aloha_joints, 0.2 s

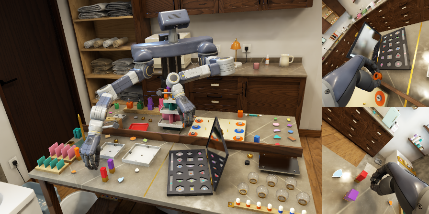R joints 50 78 -74 44 55 -55 26, 672 -519 72, 4 -2 -100, 87 -48 5, 5, tips 15 37 125, 24 56 126, 6 57 125, -10 41 61, -22 40 55. L joints -4 98 -97 79 60 -93 103, 523 -62 133, 4 1 -100, -94 -34 -4, 16, tips 13 -29 124, 25 -60 126, 5 -61 125, -10 -43 55, -22 -42 51. Torso joints 555. Base. Camera 1659 -311 752, -91 11 -40, 15 98 -9
[-0.065, 1.702, -1.690, 1.383, 1.049, -1.631, 1.794, 0.17, 0.013, -0.029, 0.124, 0.025, -0.060, 0.126, 0.005, -0.061, 0.125, -0.010, -0.043, 0.055, -0.022, -0.042, 0.051, 0.873, 1.364, -1.294, 0.762, 0.952, -0.959, 0.445, 0.05, 0.015, 0.037, 0.125, 0.024, 0.056, 0.126, 0.006, 0.057, 0.125, -0.010, 0.041, 0.061, -0.022, 0.040, 0.055, 0.555, 0.000, 0.000, 0.000]

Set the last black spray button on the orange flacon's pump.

[-0.065, 1.701, -1.691, 1.383, 1.048, -1.630, 1.794, 0.01, 0.016, -0.046, 0.119, 0.022, -0.049, 0.122, 0.005, -0.054, 0.123, -0.010, -0.043, 0.056, -0.021, -0.042, 0.051, 0.883, 1.447, -1.263, 0.798, 0.994, -1.056, 0.435, 0.00, 0.016, 0.043, 0.123, 0.023, 0.051, 0.125, 0.006, 0.054, 0.124, -0.010, 0.041, 0.061, -0.021, 0.040, 0.055, 0.556, 0.000, 0.000, 0.000]
